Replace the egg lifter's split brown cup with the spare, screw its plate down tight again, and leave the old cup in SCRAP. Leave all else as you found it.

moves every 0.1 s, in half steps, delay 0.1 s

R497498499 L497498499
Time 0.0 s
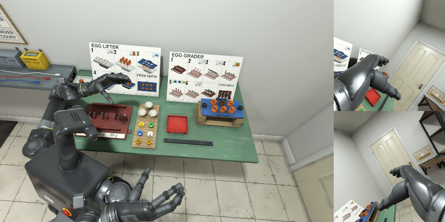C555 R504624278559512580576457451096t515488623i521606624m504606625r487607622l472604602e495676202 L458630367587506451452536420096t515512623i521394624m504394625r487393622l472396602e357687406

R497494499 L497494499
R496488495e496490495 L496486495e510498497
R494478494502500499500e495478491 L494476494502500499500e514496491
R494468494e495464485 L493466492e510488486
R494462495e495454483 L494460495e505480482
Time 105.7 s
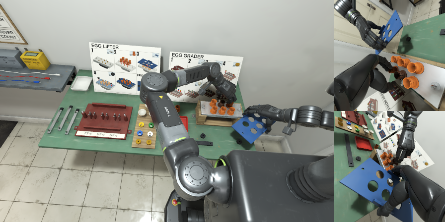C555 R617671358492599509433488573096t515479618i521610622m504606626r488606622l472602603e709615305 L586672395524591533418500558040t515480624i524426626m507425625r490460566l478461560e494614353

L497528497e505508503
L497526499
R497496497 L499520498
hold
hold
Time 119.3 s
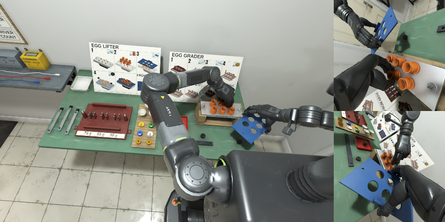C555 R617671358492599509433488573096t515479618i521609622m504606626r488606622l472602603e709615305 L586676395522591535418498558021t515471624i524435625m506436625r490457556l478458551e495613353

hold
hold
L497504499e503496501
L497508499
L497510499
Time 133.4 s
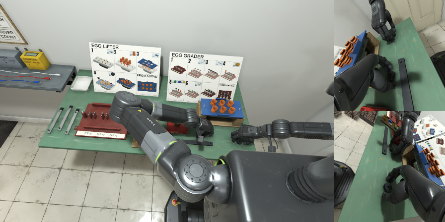C555 R610706348500600500408500539040t515520624i524574625m506574625r490541566l478539560e701626318 L561706357500600500404500472039t515480625i524426625m507427625r490460566l479461559e470621338

Rt500504500i500499500m500499500l501500499 Lt500495500i500504500m500506500
Rt500509498i499497499m500497499r500500497l501500498 Lt500500499i500501500m500501499
Rt501516495i499494498m500494497l501500497 Lt501493498i499501499m499503498r500500499l500500499
Ri499492498m500492497r500500497 Lt501486496i499505499m499507497r500500497l500500497
Rt501514496i499491498m500491497r500500497l501500497 Lt502482495i499507498m499509497l501500497
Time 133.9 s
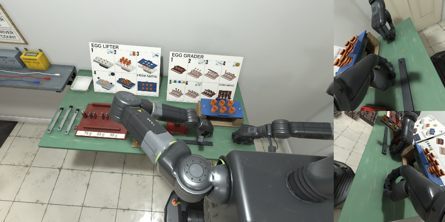C555 R610706348500600500408500539021t515530624i523566625m506566625r490541564l479539558e701626318 L561706356500600500404500472022t515472624i524434625m507435625r490460566l478461559e470621338

Rr500500497 Lt501484495r500500497
Rl500500498 Lt501487496m500507497r500500497l501499498
Rr500500497l500500498 Lt500490498i499505499m500506498l501499498
Lr500500497l500500498
Rm500493498r500501497l500501498 Lr500500497l500500498
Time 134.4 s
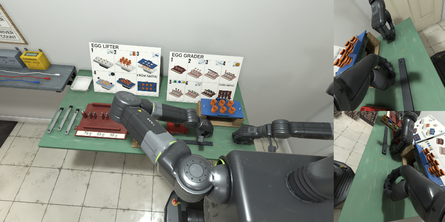C555 R610706348500600500408500539020t515530624i524565625m506565625r490540560l479540554e701626318 L561706357500600500404500472020t515470624i524435625m506436625r490460561l479460555e470621338

R499494498 L500494500l500500498
R499474498 L500476500
R500448500r500501498l500501498 L500452500r500499498l500499498e496464499
R499420504 L501426502e492448496
R500400508 L500408506e489434493
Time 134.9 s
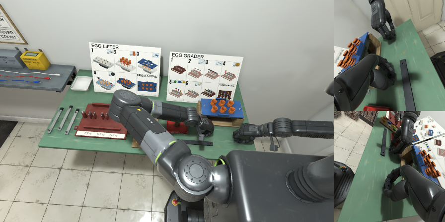C555 R610701348500600500408500540020t515530624i524565625m506565625r490541557l478541552e702623317 L561702357501600500404500472020t515471624i523435625m506436625r490460558l479460552e469618338

R500386515 L499394511r500499499l500499499
R501388523 L499392517501498502500t500489497
R500402548498502501500 L500400540501492502500t500487496i499506498m500507497r499498499
R501424577498506501500e483458520 L501418565500482500500t501485495i499507498m500508497
R501460602500508500500e472474536 L503452589498470501500t501490497i500505499m500506498e521472514
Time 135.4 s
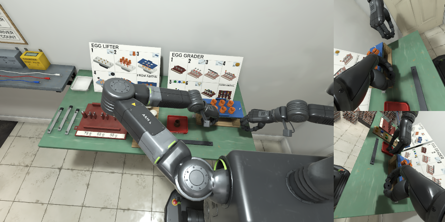C555 R611673356500600500409500540020t515530624i524565625m506565625r490542556l478541551e702607317 L561675363500600501405500468020t514470624i523435625m506436625r490458556l478458551e467600335

R501488615500510500500e463492543 L503482604498462501500e531486526
R501506611500510500500e463506547 L502500600500462500500e536492528
R501508596500510500500 L502506585502468499500t501488496
R501504569 L502506560502476499500t501486496i499506498m500507497
R501502544502504499500 L500504540502484499500t501485496i498507498m500508497
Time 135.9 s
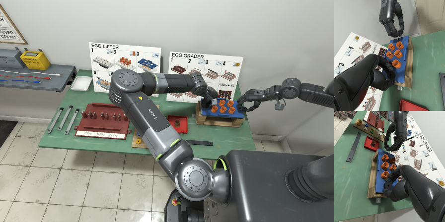C555 R611672383500600499412500548020t515530624i524565625m506565625r490542556l478541551e693608328 L561672387500600500418500442020t514470624i524435625m506436625r490457556l478458551e475599341

R500500521 L500500519502492499500
Lt501490498i499505499m500506498
hold
Lt501490497
hold
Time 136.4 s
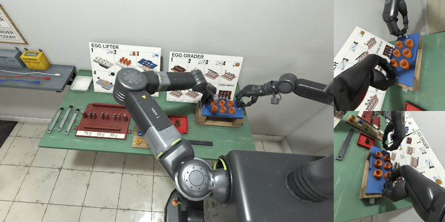C555 R611672387500600500412500548020t515530624i524565625m506565625r490542556l478541551e692608329 L561672391500600500422500438020t514471624i524435625m507436625r490457556l478458551e476599342

hold
R503508495503502501500 L499508496
R504516492 L498516494501498502500
R504520492 L498520494
R501518496 L498516494
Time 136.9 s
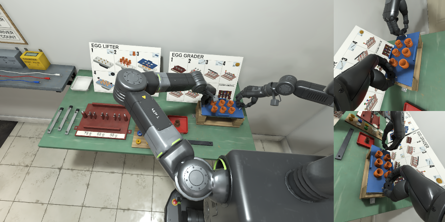C555 R611674387500600501413499549020t515530624i524565625m506565625r490542556l478541551e693609328 L561674391500600500422500438020t514471624i524435625m507436625r490457556l478458551e476600342

R499516498 L497516497
R499514498 L497514499
R499508498
Lt501489497i499505498
hold
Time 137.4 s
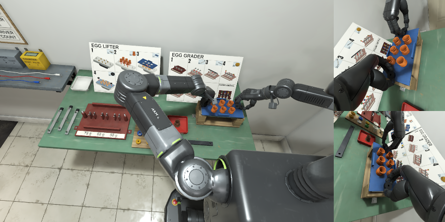C555 R612678387500600501413499549020t515530624i524565625m506565625r490542556l478541551e693611329 L561678390500600500422500437020t514471624i524435625m507436625r490457556l478458551e476602343

hold
hold
hold
L501498496
R501496496
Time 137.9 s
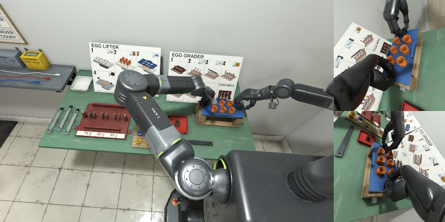C555 R612678387500600501413499549020t515530624i524565625m506565625r490542556l478541551e693611329 L561678390500600500422500437020t514470624i524435625m507436625r490457556l478458551e476602343

hold
hold
Rt502514496m499492496r499501500
hold
R499500496
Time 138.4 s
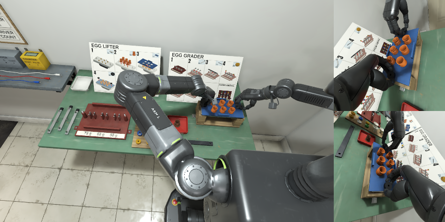C555 R612678386500600501413499549020t515530624i524565625m506565625r490542556l478541551e693611328 L561678390500600500422500437020t514470624i524435625m507436625r490457556l478458551e476602342

R499504496500502500500 L499504498500502500500
R499506498500506500500 L499506498500506500500
R501504497500512500500e500490500 L499504498500512500500
R501500496500524500500 L499500496500524500500t502487496i499506498m499507497
R500500494500540500500e503492497 L499500496500540500500t502486496i499507498m499508497
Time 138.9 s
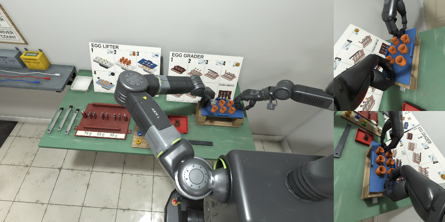C555 R611679386499600501416499554020t515531624i524565625m505565624r489543556l478541551e693611329 L561679390500600500418500442020t515470624i523435625m507436625r490457556l478458551e476603343

R501500496498554501500 L499500496498554501500t502485496i499508498
R501500496498560501500 L499500496498560501500t501486496
R499500496500566500500 L499498496500568500500
R499500496500580500500 L499500496500580500500
R499500496500592500500 L499500496500590500500
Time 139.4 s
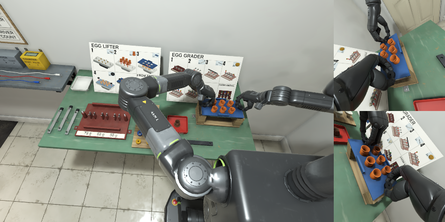C555 R611679386499600500459499591020t515531624i524566625m505566624r489543556l478541551e691612330 L561679391500600500400500496019t515470624i524434625m506436625r490457556l478458551e478613345

R499500496500606500500e444520547 L499500496498604501500e574532542
R499500496500618500500 L499500498498618501500
R499500498498624501500e405516564 L499500498500624500500
R499500498498628501500 L499500498500626500500t500488497i499507498m500507497e626506542
R499500498497628499500t502513496i499491497m500493498e393506553 L499500498501628502500t500486496i499508498m500508497
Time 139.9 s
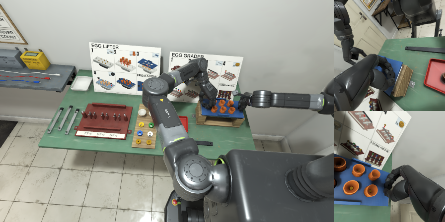C555 R611679387498600501545500589020t516531624i524566625m506565624r489543556l478541551e678616340 L561679391501600500434501575019t515470624i523435625m506437625r490457556l478458551e496619353

R499502498497628499500e390472545 L499498498501628504500
R499502498497626499500e392450536 L499500498501624502500t501487497i499506499m500507498
R499498498499626498500e407452523 L499498498501624502500t501485496i499507498m500507497
R499498496499592498500e437474512 L499498498501592502500
R499498496500544500500 L499498498501546504500t501484495
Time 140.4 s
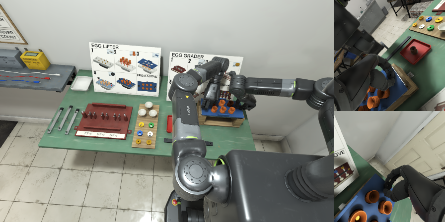C555 R611679387500600501600500500020t516530624i524565625m506564624r489543556l478541551e652609350 L561679391501600499536500593020t514471624i523436625m506437625r490457556l478458551e522617358

Lt501485496i499506498m500506498
R499500496 Lt500487496m500506498
R499498496498500501500 L497498499
Lt501486496
Lt501489497i500505499m500505498
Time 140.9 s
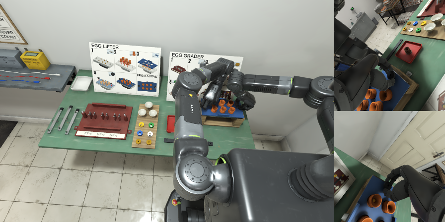C555 R611679387500600501599500490020t516530624i524565625m506564624r489543556l478541551e649608351 L561679391500600500545501589020t514471624i523436625m506437625r490457556l478458551e525615358

R499498496500498500500t500509497i499495498m500497499 Lt501493499i500503500m500503499
R501496496500496500500t500502500i500499500m500499500 L499496496502498499500t500498500i500501500m500501500
R503496495500494500500t500499500i500501500m500501500 L497494497502496499500t500501500i499500500m500499500
R503494495500492500500t500499500i500501500m500502500 L497496497500492500500t500501500i499499500m500499500
R501494497500478500500t499499500i500502500m500503500 L499494496500478500500t500501500i500498500m500498500
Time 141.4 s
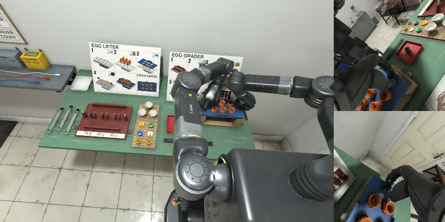C555 R611679387500600501600500492023t517528624i524566625m506565624r489543556l478541551e649608351 L561679391500600500544500590023t514473625i523435625m506435626r490457556l478458551e524615358

R501492497500440500500t500499500i500502500m500502500 L499492496500440500500t500502500i500497500m500498500
R499490498502404499500e546464487 L499490498502404499500i500498500m500498500e449510497
R499488498502386499500e560456479 L499490498502386499500t501502499i500500499e427506496
R499488498501382497500e573460473 L499490496501380497500i500501500m500497500r500501502l500501501e402504489
R501490497501382497500i500499500e583470465 L499492496499380498500t501501500i501500500e388504477
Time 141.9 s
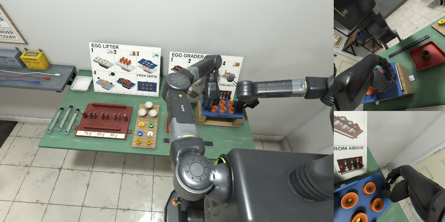C555 R611678387499600501582500557026t517526624i524568625m506567624r489543556l478541551e658601348 L561677391499600501477499597028t514475624i523433625m506433626r490457556l478458551e515616358

R501494497500382500500t499499500i499500500m500501500r500498502l501499502e589478457 L499492498499380498500i500499501r500502506l501502505e385500469
R501496497500384500500t499498500r501497504l501498505 L501494497501380497500r500500504l500501504e387494462
R501496497500384500500t498498500i500501501m500502501r500498506l500499504 L501496497501382497500t501500500i500499500r500501503l501501503
R499496498503388501500l501498504e570492451 L501498496501386497500r500500502l500500502
R499498498501396502500i500501500r500500503l500499504 L501496497501394497500r500500502e429458460
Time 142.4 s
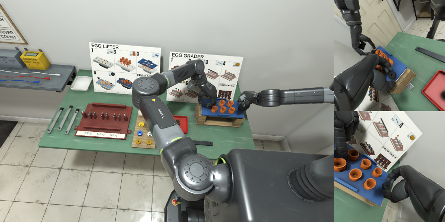C555 R611677386501600500483500598029t515525624i524569626m506569625r490540562l478539555e683595335 L561677391498600500402498520030t515476624i523432625m506431626r490459562l478460556e483614347

R502498499501420502500r500500502l501500504 L503494497501418497500i500499500r500500502l500500502
R503496501501442502500r500500502e503470489 L501496497501440497500r500500502e478456484
R501496502501456502500r500500502 L501498497502454499500r500500502l501500502
R501496502501458502500r500500502 L499498498502458499500r500500502
R500498500500460500500 L499500498502458499500
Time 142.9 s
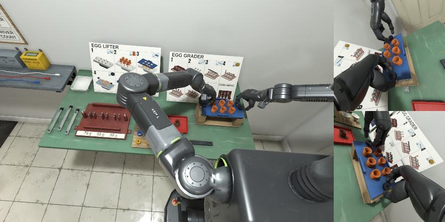C555 R611677386500600500437500578030t515525624i524569625m506569625r490540565l479539559e685589332 L561676391499600500405499468030t515476624i523431625m506430626r490459565l478461558e477605343

R501496502502460499500e504506499 L501498497500456500500r500501501l500500501
R500498500502456499500 L501496496500456500500e504478499
R501500497500454500500e536580495 L501498497500454500500e497508499
R501498497500452500500 L501498497500452500500e491528499
R503498497500452500500 L500498500500452500500e494540502
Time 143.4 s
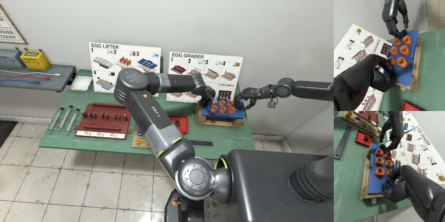C555 R611677387500600500413500549030t515525624i524569625m506569625r490540566l479539559e687594331 L561677390499600500424499435030t515476624i523431625m506430626r490460566l478461559e477600343

R501498497502442499500 L500496500502442499500
R499498498502424499500 L499498498502424499500
R497500499500408500500 L501498497502406499500
R499498498500394500500e436542550 L502498499502394499500
R499500498501386497500 L500498500502386499500e586514546
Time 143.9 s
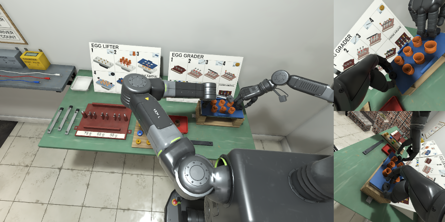C555 R611677387499600500401499488030t515525624i524569625m506569625r490540566l479539559e686610335 L561676390500600500478500402030t515476624i523431625m506430626r490460566l478461559e480608345

R499498498501382497500 L499498498500382500500
R497498499501382497500e392508551 L499496498500380500500
R499502498501380497500 L501504496498380501500e605512534
R499506498501382497500 L501508496499382503500e607478527
R499510496501382496500 L500510494499382503500e605462519
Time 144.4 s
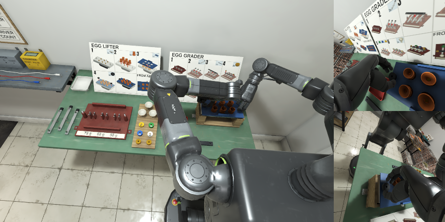C555 R611677387498600501460500408030t515525624i524569625m506569625r490540566l479539559e662614348 L561677391501600500572499431030t515476624i523431625m506430626r490460566l478461559e502612355

R501508497503388495500 L501504496499388503500e588484512
R502502499503426495500 L501502497499426503500
R502500499 L499502496498470501500
R500498500501494497500
R499498498
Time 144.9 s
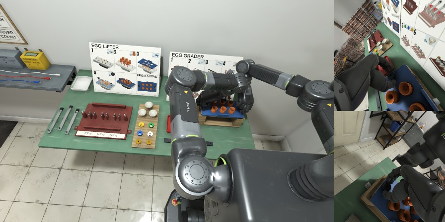C555 R611679387499600500521500402030t515524624i524569625m506569625r490540566l479539559e647614351 L561679390500600500599500488030t515476624i523431625m506430626r490460566l478461559e518609358

hold
R501498497502502499500t500505500i500496500m501495500 L502498499500502500500t500496500i500504500m500506499
R502498499502504499500 L502498499500504500500
R501498497500504500500i500496500m500495500 L500498500500504500500t500496500i500504500m500505500
R499498498500504500500t500501500i500501500m500499500 L500498500502506499500t500499500i500504500m500502500
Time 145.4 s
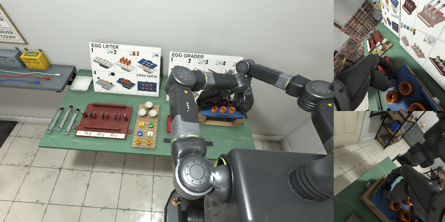C555 R611679387499600501520501402024t514527625i524566625m507565626r490540566l479539559e647613351 L561679390500600500599500487024t515473624i523434625m506435625r490460566l478461559e518609358

R499498496500506500500t502515496i499494498m499493497r500500499l500500499 L499498498502506499500t501484495i499507498m500507497r500500499l501500499
R499498498500508500500t503529489i498488496m499487494r500500497l500500497 L499498498500508500500t504467487i498514495m500515493r500500497l501500497
R501498497500534500500t504535485i498484495m499484492 L499498498500534500500t505461482i498517493m499518491
R501498496500578500500t504533486i498486495r500500497e542504493 L499496498500578500500t503469487i498513495m499515493r500500497e461470496
R501498496500612500500i498485495r500500497l501501498 L497496499500610500500t502474491i498511497m499513495r500500497l501500498
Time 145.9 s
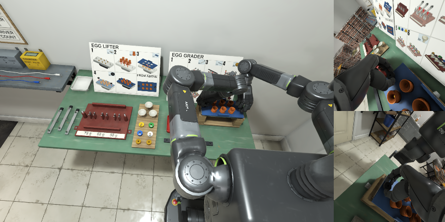C555 R611679387500600501503501400018t514530624i524563624m505563624r490540563l479539557e648614351 L561679391500600500595500469018t516470624i524438624m505437624r490460563l479460557e517608358

R501498496501626502500t505530488i498487496m500486494l501501498 L497496499501624502500t502474490i498511496l501500498e419458482
R501498496501630502500t505527489i498488496m500487495r500500497l501501498e615502460 L497496499500628500500r500500497l500500498
R501498496499628503500t505525491i498490497m500488496r500501497l500500498 L499498498500628500500t500476491i499510496m501511495r500499497l500500498
R501498497499626503500t505522493i498491498m500490497l500500498e610486442 L497498499500626500500t500479493i499508497m501509496l500500498e398484461
R501498497501624504500t505519494i499492498m500491496r500501498l500500498 L497498497500624500500t499482494i499507498r500499497l500499498
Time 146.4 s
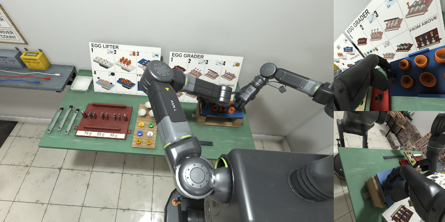C555 R611679387501600500408501460019t513530624i524564625m506564625r490541558l479540553e677614340 L561679391499600499507499400019t516471624i523438624m506437625r490460559l479460553e492599351

R501498496501614504500t504516495i499493498m500492497r500501498l500501498e576464447 L497498497500614500500t499483495i499506499m500508497l500499498e427484460
R499498496501594504500t503513496i499494498m500493497 L497498499502594499500t499484495r500499498
R499498496501576502500t503512497r500501499 L499500498499576498500t499483495i499508498l500499499e482468483
R499498496501570502500t503515496i498493498m500492497r499502499 L499500496497570499500t499484495r500499499e508450491
R499498496501562502500t504518494i498491497m500491496e487422498 L499500496499562498500
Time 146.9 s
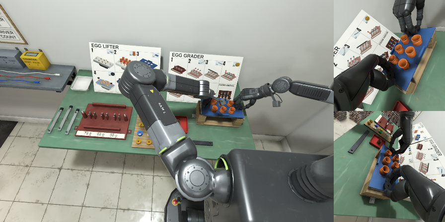C555 R611679387500600500406500533020t514530624i524564625m506564625r490542556l478541552e688606332 L561679390499600500437499423019t516471624i523437625m507436625r490459556l478459551e482595345

R499498496501552502500t504520493m500490496 L497500499500552500500e506488500
R501498496500544500500e474438504 L498498501500544500500i499506498r499499499e481532500
R499498496498544501500t503520493i498490497e490476501 L499498498500544500500t500486496i499505498e468566498
R498498494498544501500t503520493m500489495l500500499e510514497 L499498498500544500500t500484495i499506498
R498498494500546500500e522544495 L499498498500546500500t500483495m499510496r500499500
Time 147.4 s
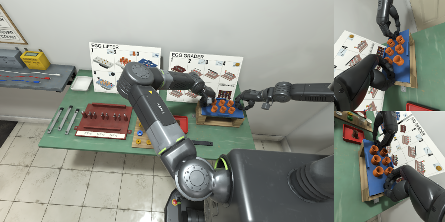C555 R611679387500600500429500570019t514530624i523564625m506564625r490543556l478542551e685591332 L561679391499600500410499456019t515471624i523437625m507436625r490458556l478459551e481595344

R499498496500558500500e521574500 L499498498500558500500t500481494i499508498
R499498496501574502500t505521493i499489496m500488495e514580504 L499498498499574498500m499511496
R499498498501584502500 L499498498499584498500
R499498498500600500500 L499498498500600500500m500510496
R499498498498616501500 L500498500500616500500i499507498e592536546
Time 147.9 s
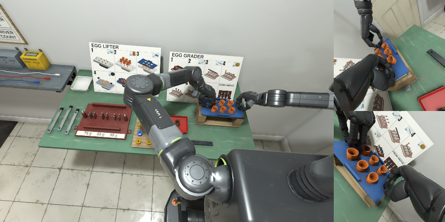C555 R611679387499600501481499598019t514530624i524564625m506564625r490543556l478541551e688605333 L561679391500600500401500514019t515471624i524438625m506436625r490457556l478458551e481610346

R499498498500624500500 L500500500500624500500t500483495i499506498
R499498498500628500500t504522492e398514557 L501500497500628500500m500509496e625510543
R499498498498628501500e398516549 L501498497501626502500t500484495
R501498496497630499500e400512542 L501498497501628502500i499505498
R501500496497628499500e400484534 L501498497501628502500t500482494e609498514
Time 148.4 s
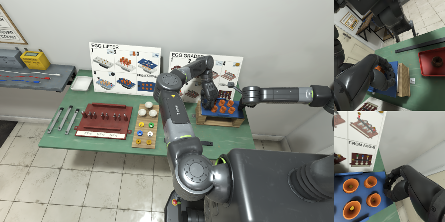C555 R611679387498600501578501563019t514530624i524564624m506563625r490543556l478541551e667610346 L561679391501600500467500594019t515471624i524438625m507437625r490457556l478458551e507615356

R501498496497622499500e407476525 L501498497501622504500
R501496496498582501500t504524492i497488497 L501496497501582504500t501478493i499507498m499510496
R501498496498536501500 L501498497501536504500t501477492i499509497m499512495
Lt501476492
Rt503523492i498489496
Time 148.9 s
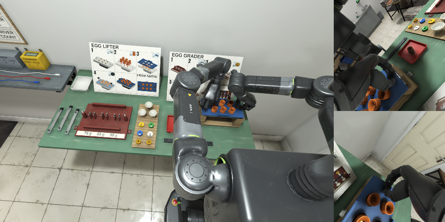C555 R611679387500600501600500498019t515530624i523564625m506563625r490543556l478541551e651607351 L561679391501600500535500594019t516471624i524438625m506437625r490457556l478458551e524614358

Rt503521493m500491497 Lt500477492
Rt502512497i499494498m500495498 Lt500487496i499505498m500507497
R501498496500498500500t500501500i500499500m500499500 L499498498501498502500t500499500i500501500m500501500
R501498496500496500500t500499500i500501500m500501500 L499498498501496502500t500501500i500499500m500499500
R499498496500492500500t500499500i500502500m500502500 L499496498503492501500t500501500i500498500m500498500
R499496498500472500500t500499500i499502500m500502500 L499496498502472499500t500502500i500498500m500498500
R499492498500432500500t499498500i499502500m500503500e529470491 L499494498502432499500t500502500i500497500m500498500e463502497
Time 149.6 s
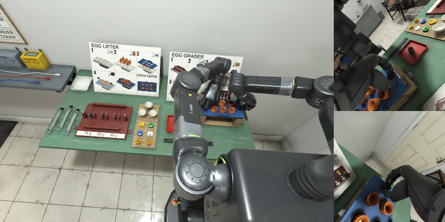C555 R611679387500600501600500501023t516527624i524566625m506565625r490543556l478541551e651607351 L561679391500600500533500594023t516473624i524436625m506435625r490457556l478458551e524615358

R501490497502400499500t499497499i500503500m500503499e552458484 L499492498500400500500m500498500
R501488497502386499500t499497499i500501500e566454475 L497488499500386500500i500499500
R499490498502386499500t500498500m500501500r500498502l500499502e574466470 L499490496500384500500e397502484
R499492496499386498500i500500501m500501501r500499504l500499503e583476463 L499492496502384499500t500501500i500499500m500499500r500502504l500501501e382498472
R499490498502384499500i500501500r500498507l501498506e589480455 L499490498502382499500i499498500r500501503l501502505e387488467
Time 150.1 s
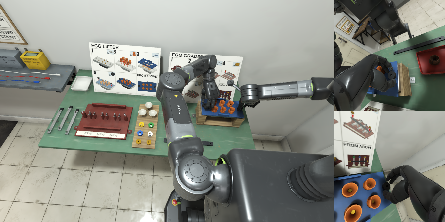C555 R611678387499600501568500573030t515524624i523568625m506568624r490543556l478541551e664599346 L561678391499600500455500589027t516475624i524433625m506432625r490457556l478458551e507615357

R501496497502384499500l501500504e589488449 L499496498502382499500t499501500m500499500r500502507l500501504e390486457
R501496497500386500500t500501500r500500504l501500502 L501496497501384497500i500498501r500500504l500501503
R501498497500390500500r500500502l500500502e563488453 L501496497501388497500r500500504l500500502e423464455
R502498499501402502500r500500502e531490471 L501498497501400497500r500500502e450442468
R503496501503424501500e511470482 L501496497502424499500r500500502l501500502
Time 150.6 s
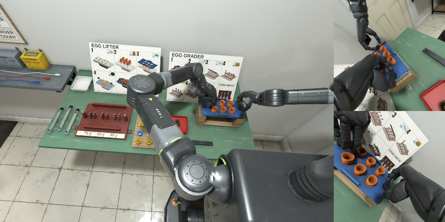C555 R611677386501600500475500597030t515524624i523569625m506569625r490541563l478540556e683595334 L561677391499600500400499509030t515475624i524431626m506431625r490459563l478460556e482610347

R503496501501446502500r500500502l501500502e493456492 L499498498502446499500r500500502
R501498502501456502500 L499498498502456499500r500500502l500500502
R501496502501460502500r500499501 L499498498502458499500r500501501l500500502e514444498
R501496502502460499500e502504499 L501498497502458499500r500501501
R501496502502460499500e526548496 L499498498500458500500e528444502
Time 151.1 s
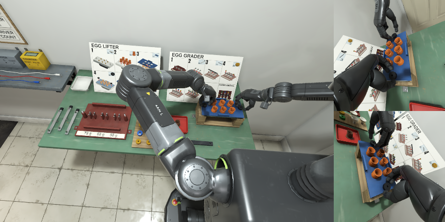C555 R611677387500600500427500569030t515524624i523569625m506569625r490540566l479540559e683586332 L561677391499600500411500455030t515476624i524430626m506431625r490459566l478461559e481592344

R501500497500456500500l500499500 L501496496500456500500e515470500
R503498497500454500500 L501496497500454500500
R501498497500452500500 L501498497502452499500
R499498498500454500500 L500498500502452499500
R499500498501442497500 L498498501500440500500
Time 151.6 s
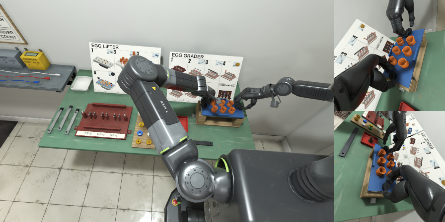C555 R611677387500600500407499536030t515525624i523569625m506569625r490540566l478539559e689603332 L561677390499600500435500424030t515476624i524430626m506431625r490460566l478461559e482591344

R499498498501420497500 L500496500499420498500e523524520
R499498498500400500500 L502496499502402499500
R497498499500390500500e428534552 L502498499502392499500e571510538
R497500499502386499500 L499500498502386499500
R497500499501384497500e398512555 L499498498500384500500e598512538
